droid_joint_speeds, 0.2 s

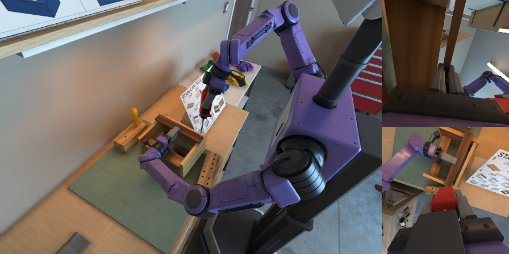R joints 137 20 69 109 -38 -79 75, 418 21 400, 23 12 -97, 46 -89 0, 46. L joints 43 24 120 54 127 88 -47, 539 22 167, -10 -99 10, 1 10 100, 11. Torso joints 846. Base. Camera 218 633 874, 27 -66 -70, -89 -45 9

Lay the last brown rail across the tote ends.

[0.00, 0.01, 0.00, 0.01, 0.00, 0.00, 0.00, 0.62, 0.00, 0.00, -0.02, -0.14, -0.03, 0.14, -0.15, 1.00, 0.000, 0.000, 0.000, 0.00]
